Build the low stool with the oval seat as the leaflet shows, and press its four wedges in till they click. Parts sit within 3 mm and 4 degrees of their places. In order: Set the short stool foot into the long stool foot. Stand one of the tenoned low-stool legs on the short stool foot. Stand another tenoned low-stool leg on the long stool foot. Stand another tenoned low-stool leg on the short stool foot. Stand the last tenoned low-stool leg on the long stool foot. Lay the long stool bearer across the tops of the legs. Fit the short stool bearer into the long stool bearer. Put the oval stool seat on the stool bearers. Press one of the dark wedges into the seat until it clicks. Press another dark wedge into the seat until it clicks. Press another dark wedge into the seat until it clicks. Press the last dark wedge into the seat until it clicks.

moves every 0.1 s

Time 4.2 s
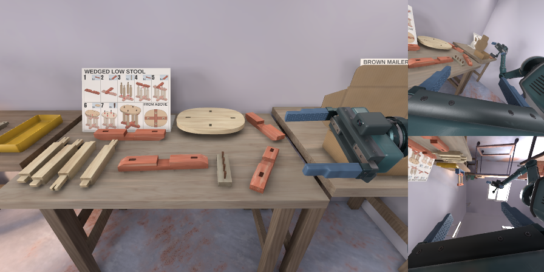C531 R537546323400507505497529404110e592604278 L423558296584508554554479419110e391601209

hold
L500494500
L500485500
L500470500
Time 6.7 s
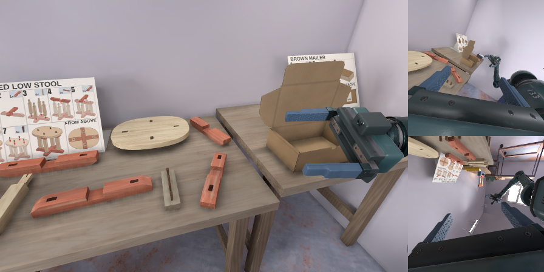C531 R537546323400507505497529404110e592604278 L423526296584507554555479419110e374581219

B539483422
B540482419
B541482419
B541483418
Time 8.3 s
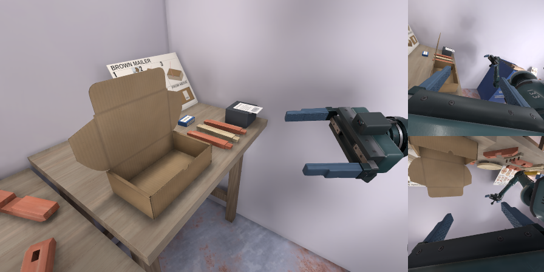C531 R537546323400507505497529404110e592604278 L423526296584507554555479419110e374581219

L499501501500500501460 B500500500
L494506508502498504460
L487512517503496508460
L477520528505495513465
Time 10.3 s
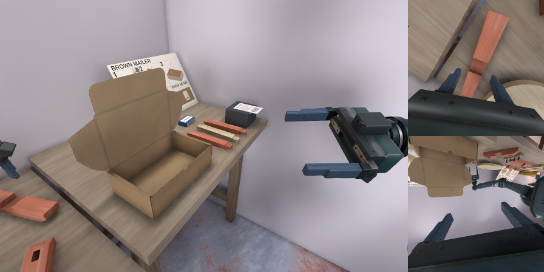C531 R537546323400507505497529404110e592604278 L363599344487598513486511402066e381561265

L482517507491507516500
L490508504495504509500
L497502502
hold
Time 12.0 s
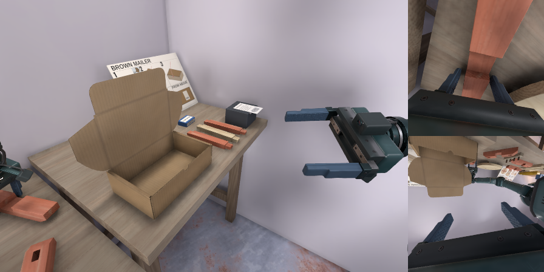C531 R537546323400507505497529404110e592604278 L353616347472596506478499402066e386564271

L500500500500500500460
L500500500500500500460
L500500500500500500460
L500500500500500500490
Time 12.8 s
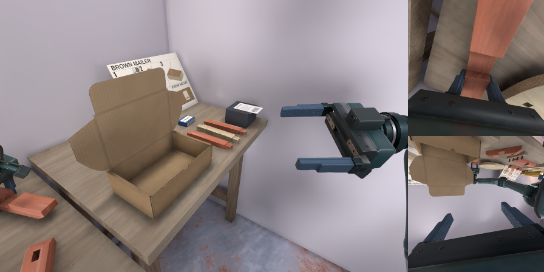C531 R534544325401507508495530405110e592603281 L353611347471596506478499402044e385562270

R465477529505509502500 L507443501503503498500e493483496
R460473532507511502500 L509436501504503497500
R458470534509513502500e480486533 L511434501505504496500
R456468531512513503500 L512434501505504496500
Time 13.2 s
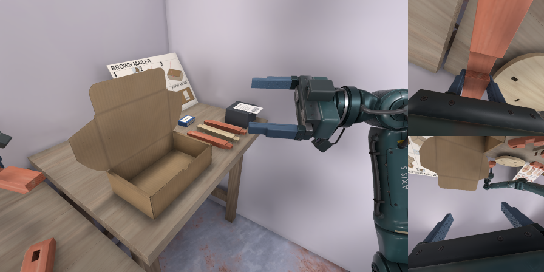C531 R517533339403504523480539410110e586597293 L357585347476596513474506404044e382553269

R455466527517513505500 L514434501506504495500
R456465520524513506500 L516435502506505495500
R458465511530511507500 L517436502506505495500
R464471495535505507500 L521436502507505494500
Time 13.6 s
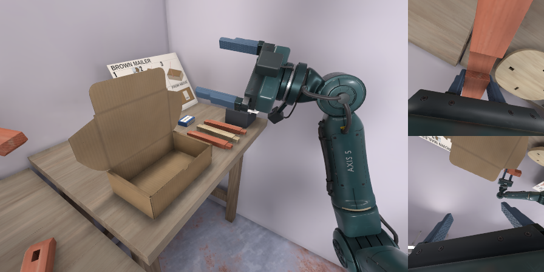C531 R498518347408485537462563432110e572593303 L363557348484596523468517407044e383541271

R473482481537499506500 L525438501508506494500
R486496468536493504500e490517486 L532441501509507494500e505472501
R495508462532488502500e495518483 L539443502510508493500e503469495
R502511466524488501500 L547450502511508492500e501472492
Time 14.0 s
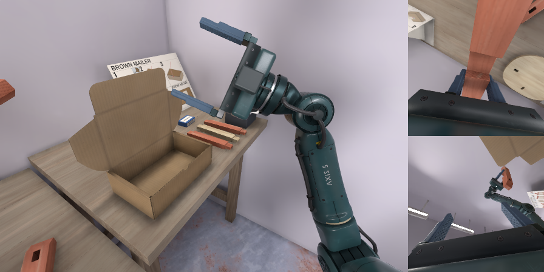C531 R491515335408465516461586468110e567600299 L377532349496593537462532414044e386528271

R503511475516490500500 L554457501512509491500e500484493
R502507486508494499500 L560468501513510490500e498497496
R501502495 L565477501513510490500e499507501
R500500499500499500500 L567487501513510490500e499514504
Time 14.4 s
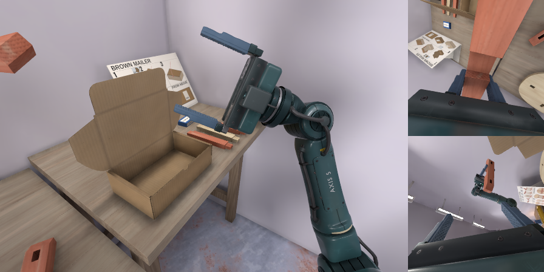C531 R492518328407463502464590478110e566602296 L402517350513584553456553427044e385525270

L569493501513510489500
L570497500513510489500
L570498500513510490500
L569499500513510490500
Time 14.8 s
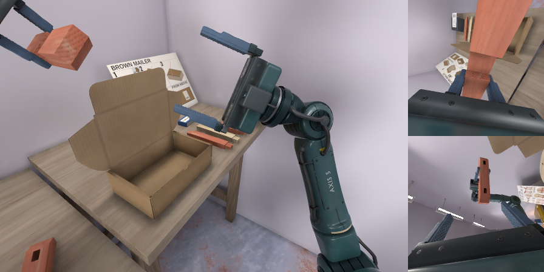C531 R492518328407463501464590477110e566602296 L432515351532569565455572446044e386532273

L569499500513510489500
L568500499514511489500
L564500499514510489500
L549501499511508491500
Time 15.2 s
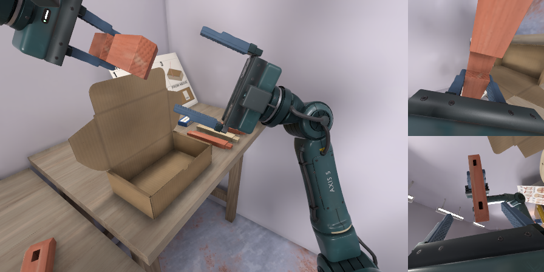C531 R492518328407463501464590477110e566602296 L461515351551549570460586469044e390540278

L534502499508506493500
L517501500
hold
L500499500
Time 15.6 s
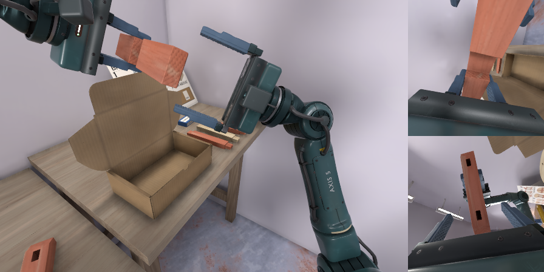C531 R492518328407463501464590477110e566602296 L470515350558541571464590477044e393543280

hold
R499500500500500500460
R491497500500499500460
R482494500501499500460
R476492500501499500460
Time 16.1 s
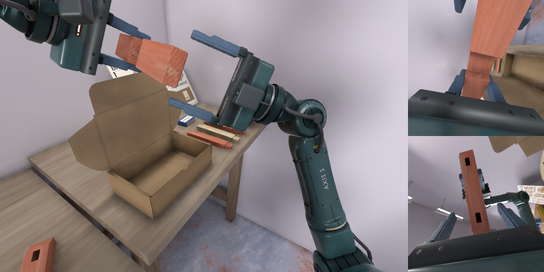C531 R488517328407463500464591477088e564601298 L470515350558541571464590477044e393543280

R475491500500499500460
R478491500500500500460
R482492500500500500460
R490496500500500500460
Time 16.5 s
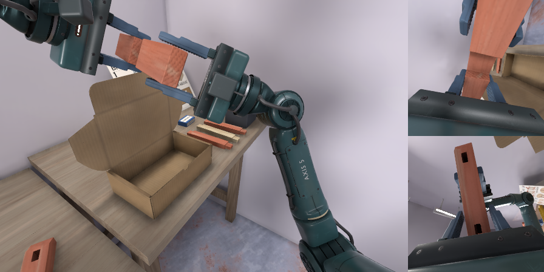C531 R478513328407463499464591477052e558598302 L470515350558541571464590477044e393543280

R497499500500500500460
R500500500500500500460 L500500500500501500500
R500500500500500500490
R500500500500500500490
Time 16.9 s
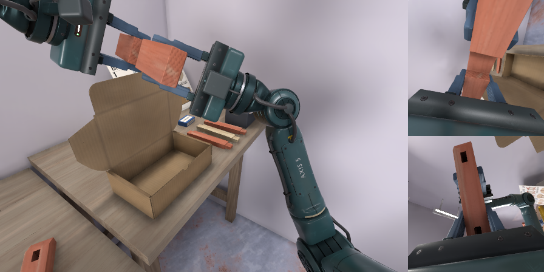C531 R477513328407463500464591477044e558597303 L470515351558541571463590477044e393543280

R501499500500500501490
hold
hold
L500500499
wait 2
L500500500500500500522
hold
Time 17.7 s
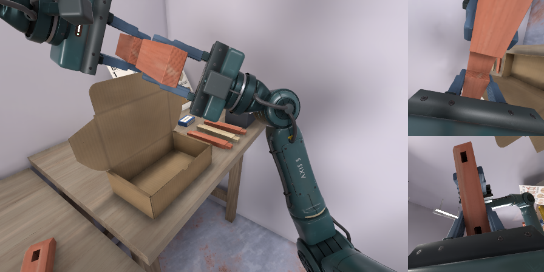C531 R478513328407463500464591477044e558597302 L470515351558541571463590477048e393543280

hold
R499500499500500500500
hold
hold
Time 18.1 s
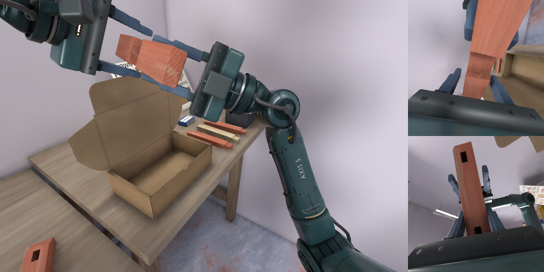C531 R477513328407463500464590477044e558597302 L470515351558541571463590477066e393543280

L497498495
L490493488
L482483479
L476470472
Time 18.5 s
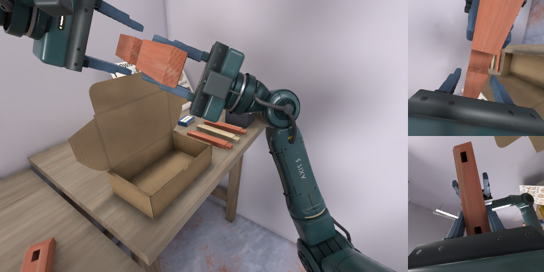C531 R477513328407463500464590477044e558597302 L466512346558541571464590477066e390542278

L478457474
L487446485
L496457494
R501499500 L500484498
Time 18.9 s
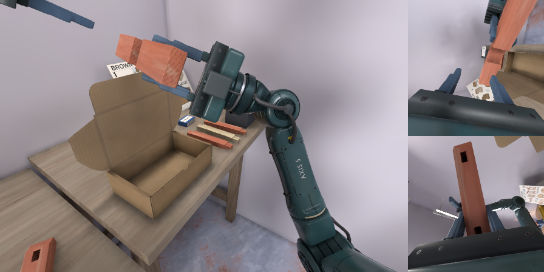C531 R477513328407463500464590477044e557597302 L459492338558541571464590477066e390530276

L500503500501500500500
L500505501
hold
hold
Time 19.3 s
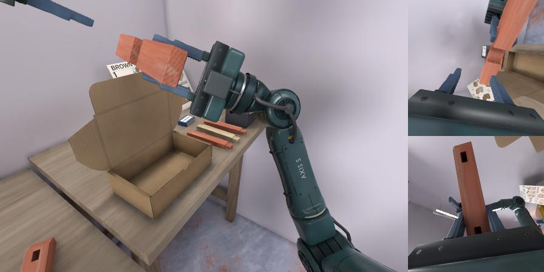C531 R478513328407463500464590477044e558597302 L460493338558540571464591478066e389531276

B500501501
B498503502
B496505505
B493508508
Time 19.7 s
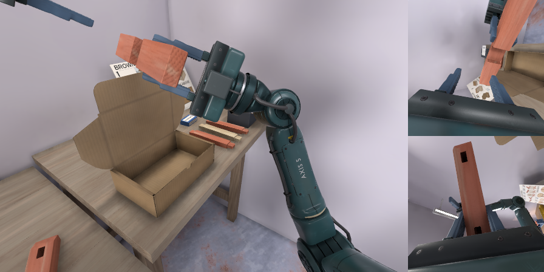C531 R478513328407463500464590477044e558597303 L460493338558540571464591478066e390531277

B491511511
B489515513
B487517515
B485519518
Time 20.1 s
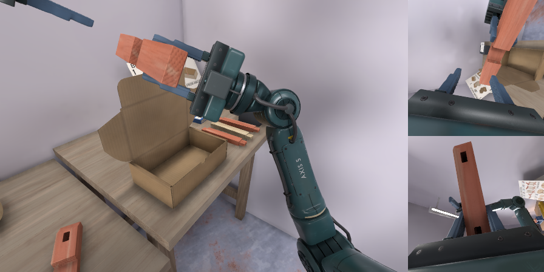C531 R478513328407463500464590477044e559597303 L460493338558540571464591478066e390531277

B482522521
B480525523
B479527524
B478528526
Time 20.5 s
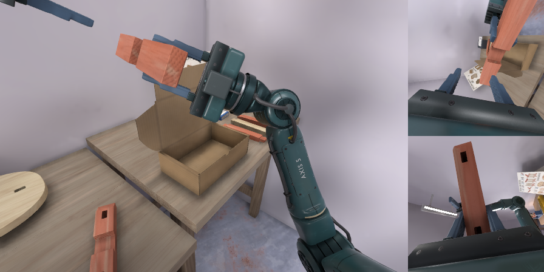C531 R478513328407463500464590477044e560597303 L460493338558540571464591478066e391531278

B476530529
B474532530
B472534531
B471535533
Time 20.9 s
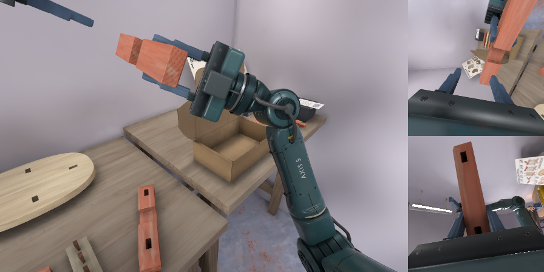C531 R478513328407463500464590477044e560597304 L460493338558540571464591478066e392531279

B471536534
B470537536
B469538536
B468539536
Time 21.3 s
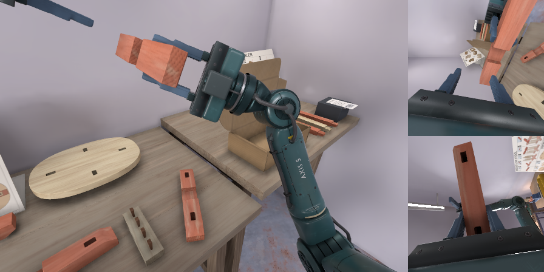C531 R478513328407463500464590477044e561597304 L460493338558540571464591478066e392531279

B468539537
B468539537
B468539537
B469539536
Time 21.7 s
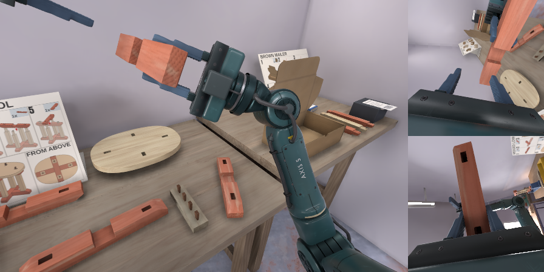C531 R478513328407463500464590477044e561597304 L460493338558540571464591478066e392531279

B469538536
B470537535
B470536534
B471536534
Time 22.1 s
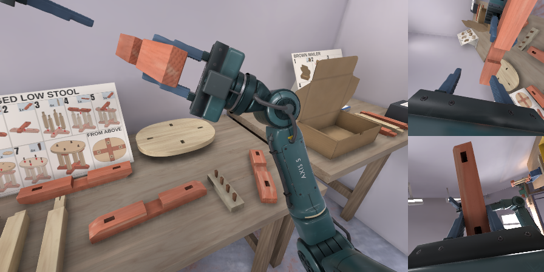C531 R478513328407463500464590477044e560597304 L460493338558540571464591478066e392531279

B472534533
B473533531
B475532529
B477530527
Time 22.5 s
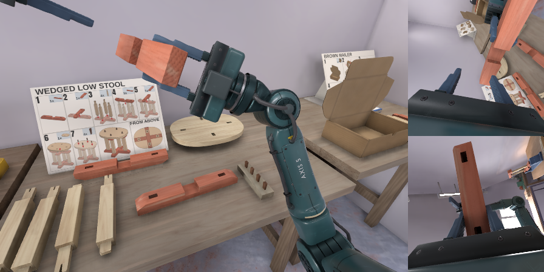C531 R478513328407463500464590477044e560597304 L460493338558540571464591478066e391531279

B478527526
B480525524
B482523522
B484521519
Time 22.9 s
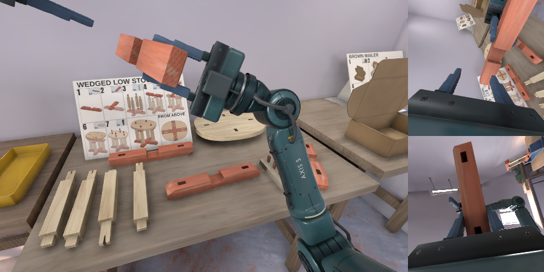C531 R478513328407463500464590477044e559597303 L460493338558540571464591478066e391531278

B486518517
B488515514
B490513512
B492510509
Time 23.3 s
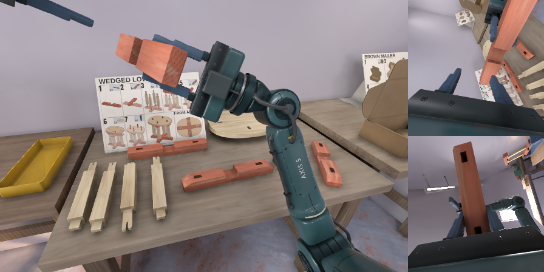C531 R478513328407463500464590477044e558597303 L460493338558540571464591478066e390531277

B494507507
B497504504
hold
hold
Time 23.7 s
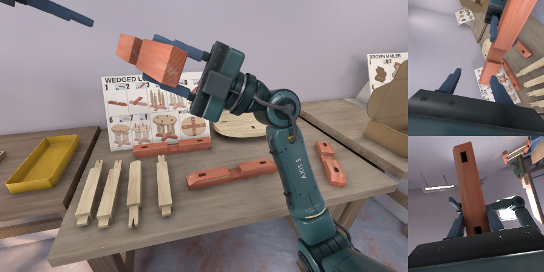C531 R478513328407463500464590477044e558597302 L460493338558540571464591478066e389531276

hold
hold
hold
R504511505503500494500 L497511503499501503480
R510523510506501486500 L494523506498502506500
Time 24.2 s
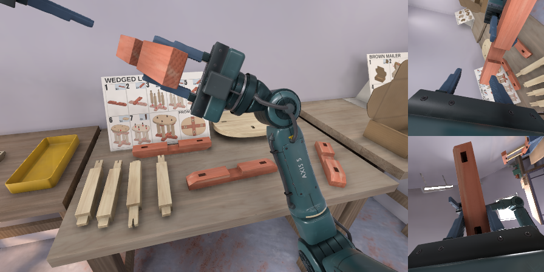C531 R478515329406466499467592478044e559597303 L459495339557542570462590478060e389531276

R517536517510502478500 L490539511496503510500
R522545521513502472500 L486550513495503514500
R525550524514502469500 L483558515494504516500
R526551524513502469500 L483559515494504516500
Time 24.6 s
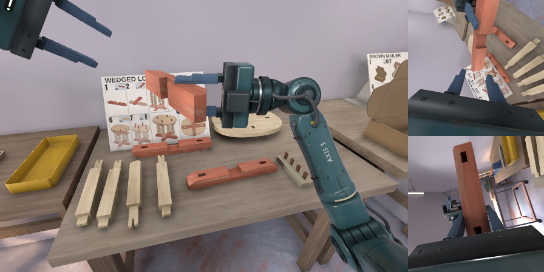C531 R487533338400505499505600495044e575589305 L453515344551557564445579474046e386538274

R527551525513502468500 L482560516493504516500
R530551526514502468500e523479504 L482561516493504516500
R530551527514502468500 L481560516494504516500
R530551527514502468500 L481560516494504517500
